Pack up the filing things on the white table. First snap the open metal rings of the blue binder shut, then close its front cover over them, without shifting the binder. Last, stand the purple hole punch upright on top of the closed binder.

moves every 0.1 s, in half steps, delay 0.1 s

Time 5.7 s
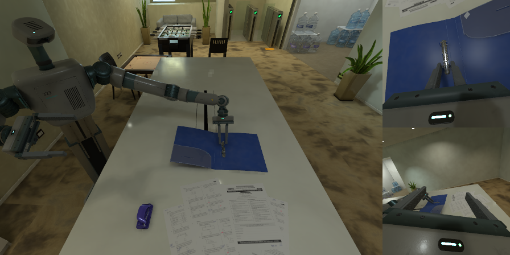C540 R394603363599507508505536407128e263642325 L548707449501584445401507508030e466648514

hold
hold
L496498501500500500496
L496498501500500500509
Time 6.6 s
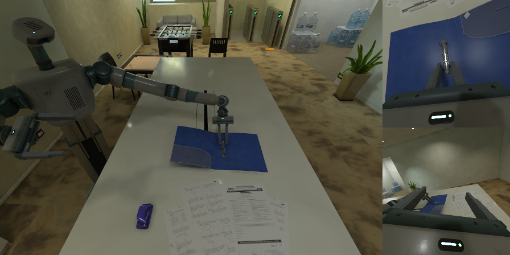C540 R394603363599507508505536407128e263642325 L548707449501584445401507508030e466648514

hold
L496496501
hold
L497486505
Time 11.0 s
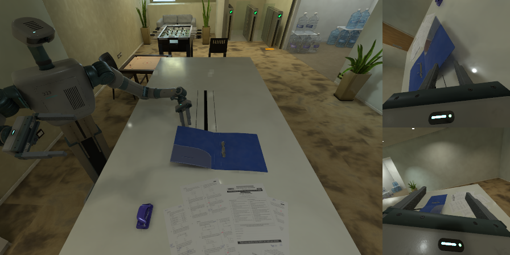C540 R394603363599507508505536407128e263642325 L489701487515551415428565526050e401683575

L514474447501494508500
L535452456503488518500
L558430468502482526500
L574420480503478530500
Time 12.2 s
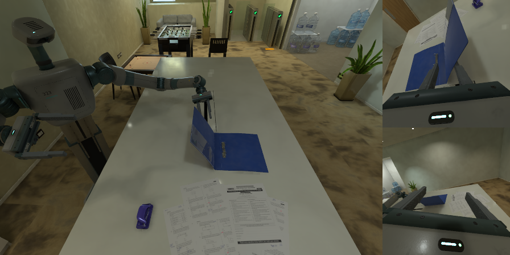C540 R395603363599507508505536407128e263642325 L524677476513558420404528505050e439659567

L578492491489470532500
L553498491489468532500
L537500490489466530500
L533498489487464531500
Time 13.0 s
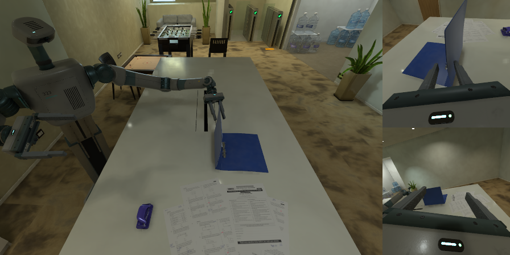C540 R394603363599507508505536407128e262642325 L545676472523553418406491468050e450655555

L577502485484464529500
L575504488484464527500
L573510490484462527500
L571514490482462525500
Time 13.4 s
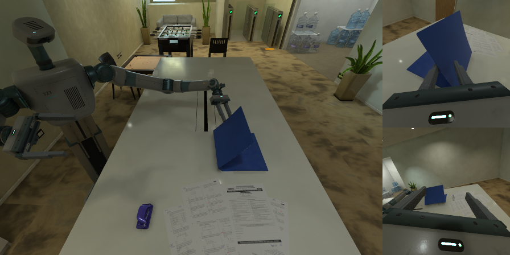C540 R395603363599507508505536407128e263642325 L558677470530550419417472452050e455654547

L567520491482462525500
L565526491482462525500
L562532494482462525500
L558538495484460525500
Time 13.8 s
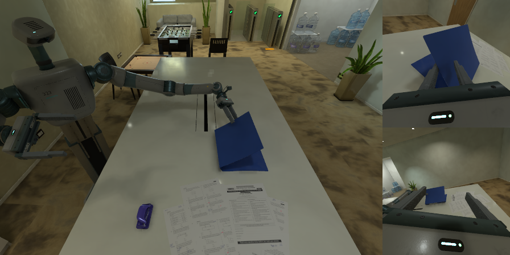C540 R395603363599507508505536407128e262642325 L570680469539547421433455440050e459653538

L554540495484460525500
L550544496484460523500
L544546497484460523500
L540548497485458523500
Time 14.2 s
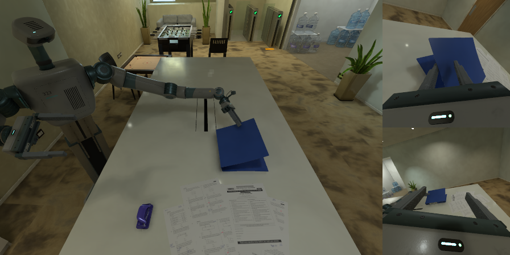C540 R395603363599507508505536407128e262642325 L579688468549546426455441433050e461654530

L535546500485458523500
L531544501487458522500
L523540506487462520500
L520532511489466518500
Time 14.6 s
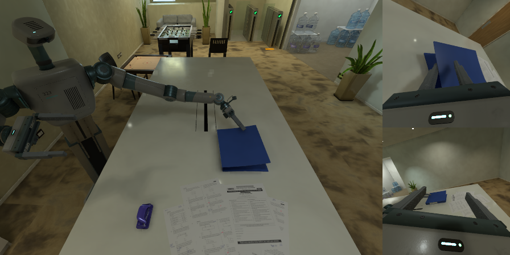C540 R395603363599507508505536407128e262642325 L585696468559548435479431431050e461656525

L510522523492476513500e498510486
L504510534e496506499
L491498544498494502500e490510524
L481488548
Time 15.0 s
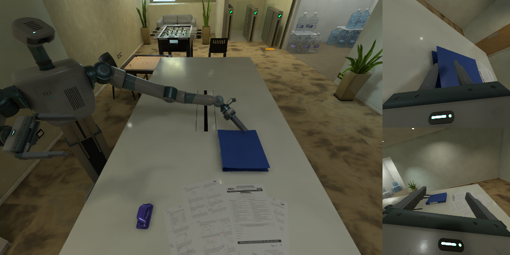C540 R395603363599507508505536407128e262642325 L587700471563550440493427432050e461657523

L475482545
L474482539
L480486524
hold
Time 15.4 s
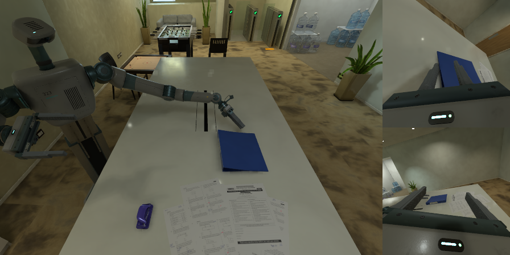C540 R394603363599507508505536407128e263642325 L584698478564549441494427432050e458659532

L492494503
hold
hold
hold
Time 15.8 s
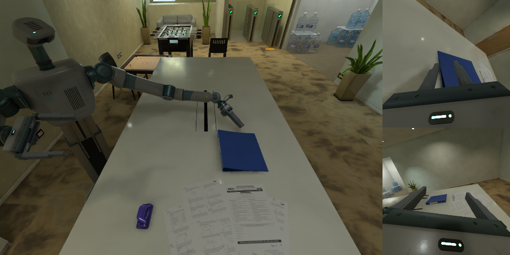C540 R395603363599507508505537407128e262642325 L584698479564549441493427432050e457660534

hold
hold
L494496501
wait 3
L482484489502504498500
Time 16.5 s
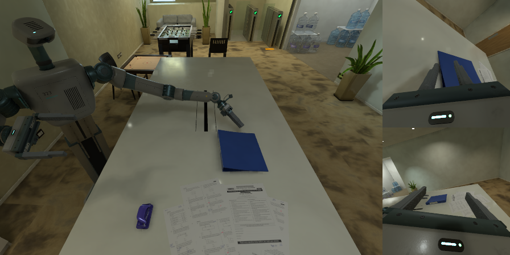C540 R395603363599507508505536407128e263642325 L583697479564549441493427432050e457660535

L464470476503508495500
L440448455507516491500
L419434440510522488500
L405424428510526488500e480494554
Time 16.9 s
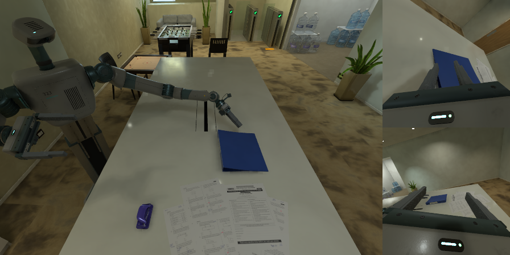C540 R395603363599507508505536407128e263642325 L578693475562549439488429431050e455660539

L398426423510528488500
L398430420510530486500
L397442416512530486515
L396452412512530486500
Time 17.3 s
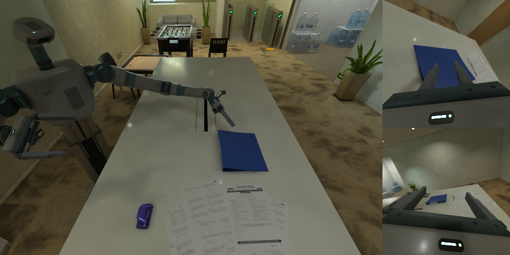C540 R394603363599507508505536407128e262642325 L563682463556549433473435429050e451659549

L396466410512530486530
L395478406512532486500
L395490404510532486510
L392500400510532486500
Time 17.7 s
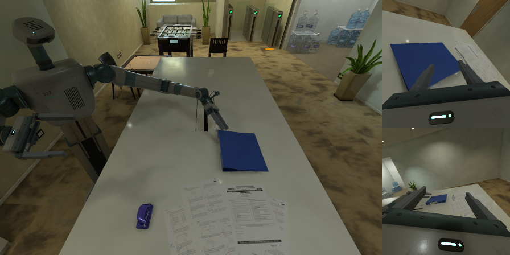C540 R395603363599507508505536407128e263642325 L547677448549550428456443431090e450657552

L392506398510530486500
L392508398512530486500
L392508398512530486500
L392508398512532486500
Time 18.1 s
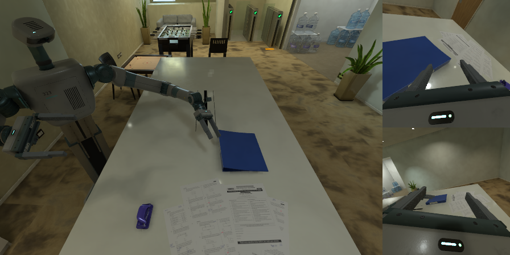C540 R395603363599507508505536407128e263642325 L530678432541551424441451436090e450660549

L392510400512532486500
L394510400512530486500
L394512400512530486500
L394512400512530486500
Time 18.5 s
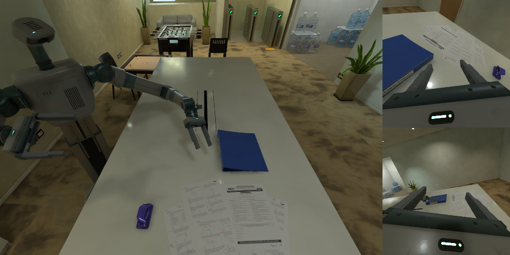C540 R394603363599507508505536407128e263642325 L514680415532554422427461444090e452663542

L392510400512530486500
L392510400512530486500
L392510400512530486500
L395510402512530486500
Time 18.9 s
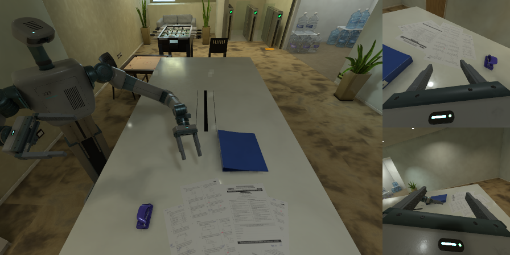C540 R394603363599507508505536407128e263642325 L497683399523557421416471454090e453668531

L395512402512530486500
L395512402512530486500
L393512402512530486500
L395512402512530486500
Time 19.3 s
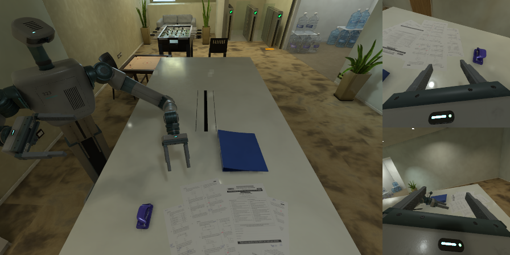C540 R394603363599507508505537407128e263642325 L480685383515561422408480467090e453671516

L395512404512530486500
L395512404512530486500
L395512404512530486500
L395510404512530486500
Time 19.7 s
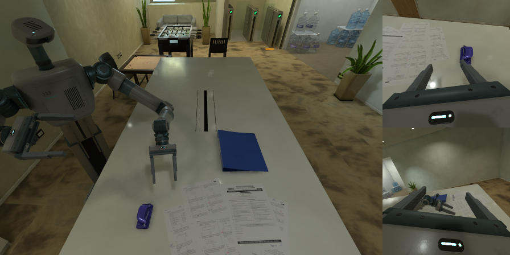C540 R394603363599507508505537407128e263642325 L464688367507565424402490482090e453673500

L397510405512530486500
L407510418510526488500
L424508433509522490500
L450504457505514493500
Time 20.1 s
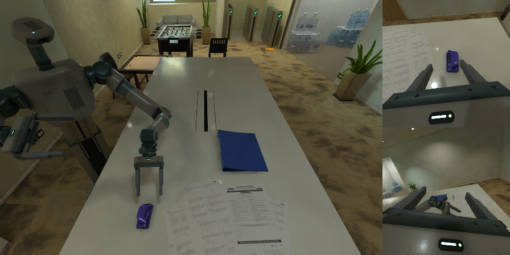C540 R394603363599507508505537407128e263642325 L448690352501570428400498497090e450672482

hold
hold
hold
hold
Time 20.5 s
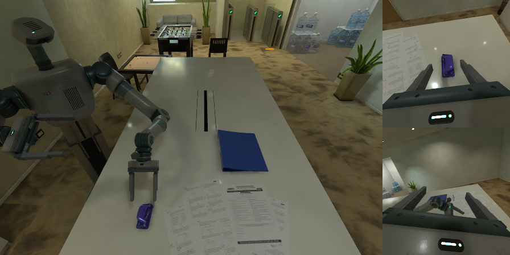C540 R394603363599507508505537407128e263642325 L444690347499571429400500502090e449671475

hold
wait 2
L503500504
hold
hold
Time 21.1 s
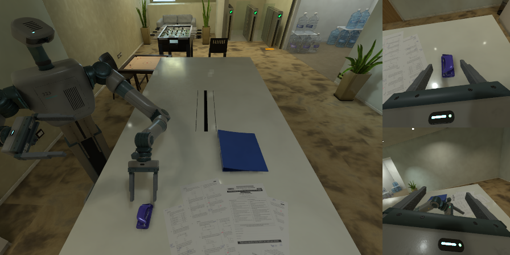C540 R394603363599507508505537407128e262642325 L444690347499571429400500502090e449671475

hold
hold
L499508496500502500500
L498520488
L496536476500504500500
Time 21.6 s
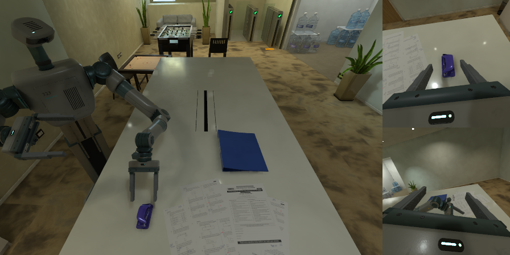C540 R394603363599507508505537407128e263642325 L444691347499571429400500502090e449671475

L495546468500506500500
L496552464500506500500
L497554468500506500500
L496550474
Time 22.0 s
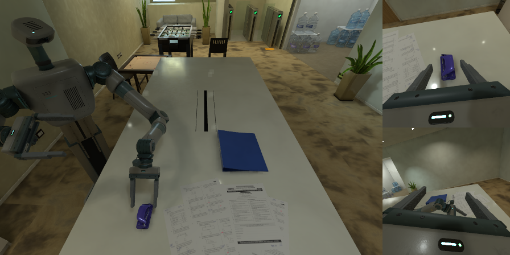C540 R394603363599507508505537407128e263642325 L444698343496571430400500505090e446673472

L497544480
L498534486
L498526490
L499516496
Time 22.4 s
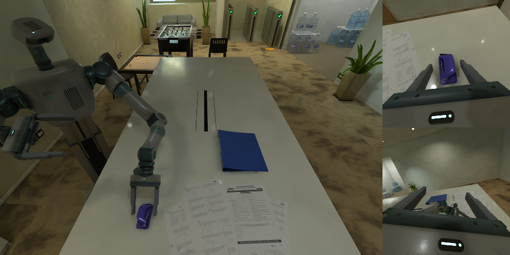C540 R394603363599507508505537407128e263642325 L443705338495571430400500507090e444674469

hold
hold
hold
L500498502500500500460
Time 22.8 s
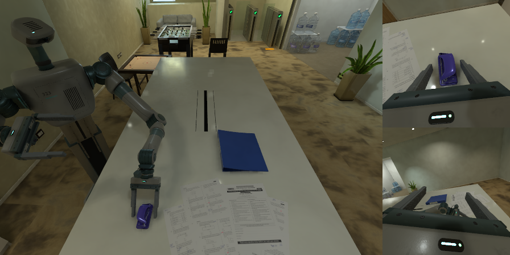C540 R394603363599507508505537407128e263642325 L443708338495571430400500507090e443675469

L498498502500500500460
L498498502500500500472
hold
hold
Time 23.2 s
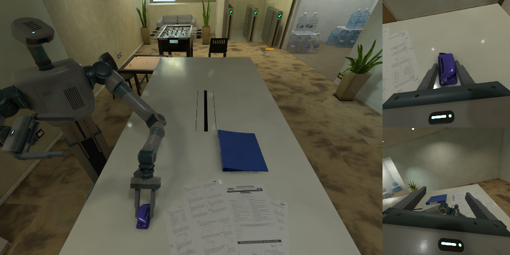C540 R394603363599507508505537407128e263642325 L443708338495571430400500507055e443675469

hold
L503480506
L507458507500496500500
L516428512498492500500
L521408519500490500500
L533404529500486500500
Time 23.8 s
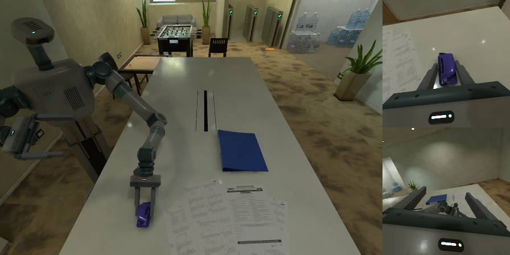C540 R394603363599507508505537407128e262642325 L444703338496571430400500505055e444673469

L547412537500484502500
L567436552500478502500
L583456563500474502500
L600476577502472502500
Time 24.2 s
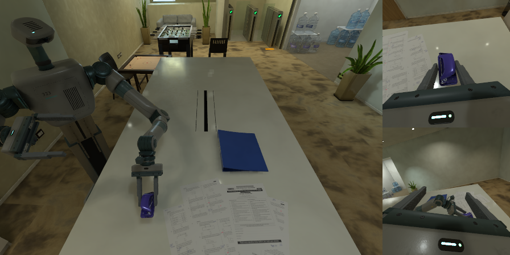C540 R394603363599507508505537407128e262642325 L451689343502571430400499496055e449669472

L609486583502470502500
L616494588503468504500
L616496590502468502500
L617498592502468502500
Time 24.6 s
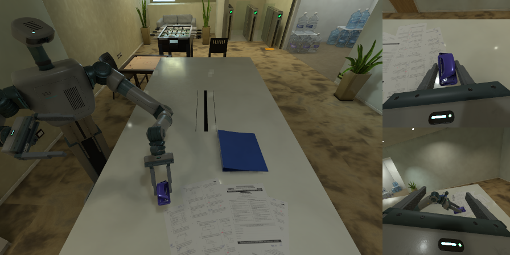C540 R394603363599507508505537407128e262642325 L468686355513572432402498480055e454667482

L617498592502468502500
L617498592502468502500
L617498592502466502500
L617498592502466502500
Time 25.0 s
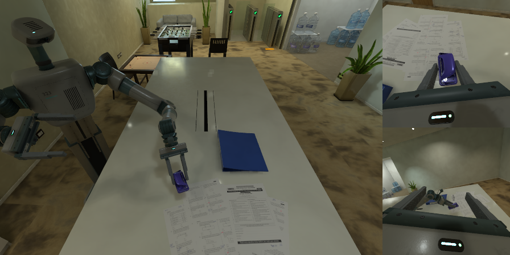C540 R394603363599507508505537407128e262642325 L487687370523573436407497463055e457665493

L617498592502466502500
L617496592502468502500
L616496590502468502500e507488533
L617496592502468502500
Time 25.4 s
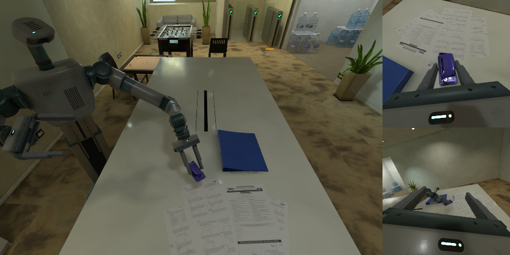C540 R394603363599507508505537407128e262642325 L506687384534574442416496446055e460662501

L615498593502468502500
L615498595502466502500
L613498593502466502500
L613496593502466502500
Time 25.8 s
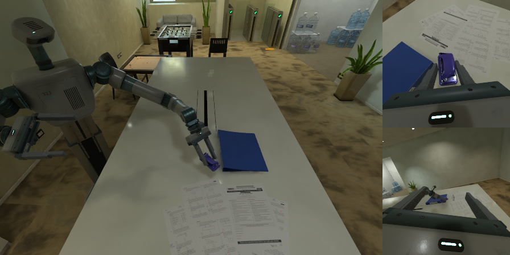C540 R394603363599507508505537407128e262642325 L525687399542576450427496432055e461660507

L613496593502468502500
L613496593502468502500
L613496595502468502500
L613496595502466502500
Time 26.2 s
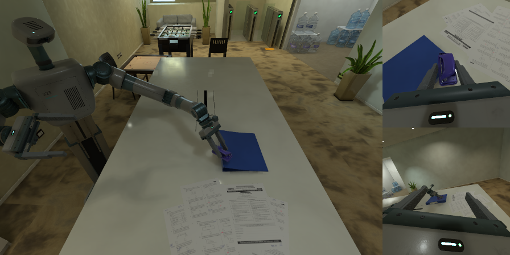C540 R394603363599507508505536407128e262642325 L544687414549577459440495420055e463656509

L611496593502466502500
L604502588502468502500
L595510582502472500500
L580526570502476500500
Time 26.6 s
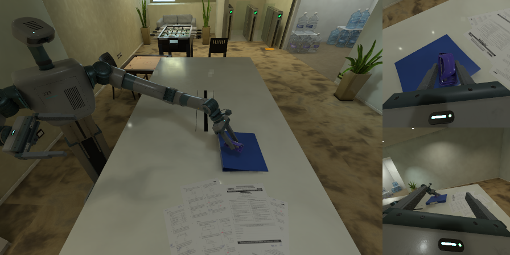C540 R395603363599507508505536407128e262642325 L562687429554578469456495410055e465651508

L566538556502478500500
L550552544502482500500
L538560534502486500500
L522558523
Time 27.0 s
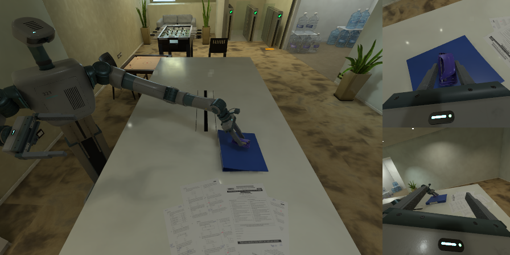C540 R395603363599507508505536407128e262642325 L575693439557579477468496406055e466648503

L510548513
L501534506500498498500
L496526503
hold
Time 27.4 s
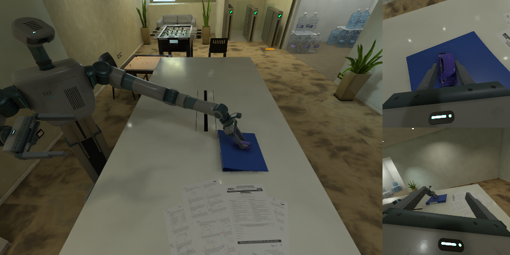C540 R395603363599507508505537407128e262642325 L578702442557579480471496404055e466649500

L496506499
hold
hold
hold
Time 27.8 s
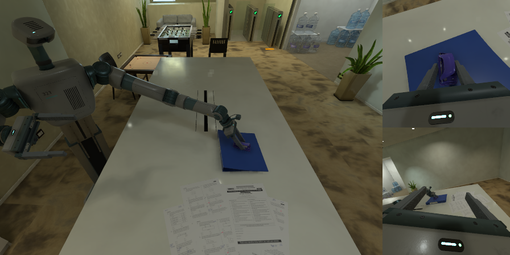C540 R394603363599507508505536407128e262642325 L578704442558579480471496404055e466650500

L496500501500500500535
hold
hold
hold
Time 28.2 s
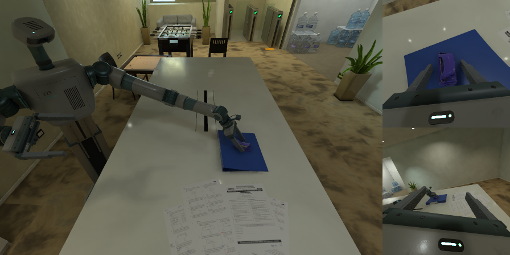C540 R395603363599507508505537407128e262642325 L578705442558579480471496404090e465650499

L494488503
L490478504
L485462505
L479444508
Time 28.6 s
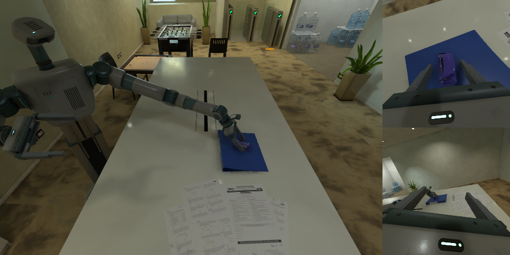C540 R394603363599507508505536407128e262642325 L578703442558579480471496404090e466650500

L475430510
L469418511e505490532
L462408512e504490536
L454396516
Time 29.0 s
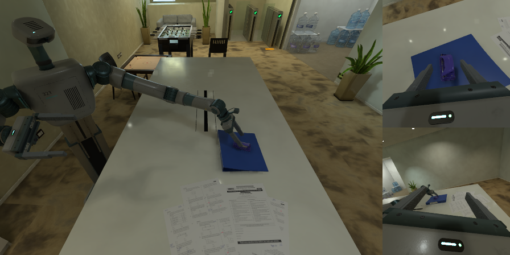C540 R395603363599507508505536407128e262642325 L574692443558579480471496404090e466649506

L446386519
L442380520
L444386519
L450400516
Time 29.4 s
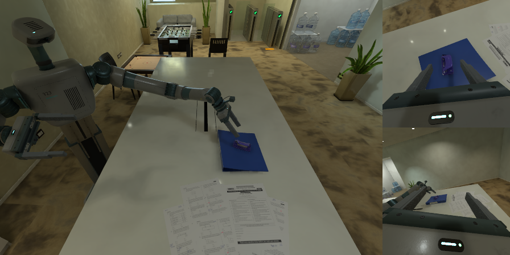C540 R395603363599507508505536407128e263642325 L566675446559579480471497404090e467646515

L463424512
L477454508
hold
hold
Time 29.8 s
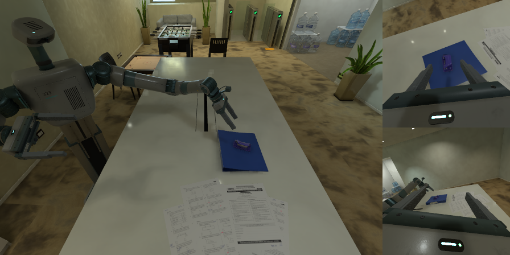C540 R394603363599507508505536407128e263642325 L561663448558579480471497404090e468642520

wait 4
L496496501
L494496499
hold
hold
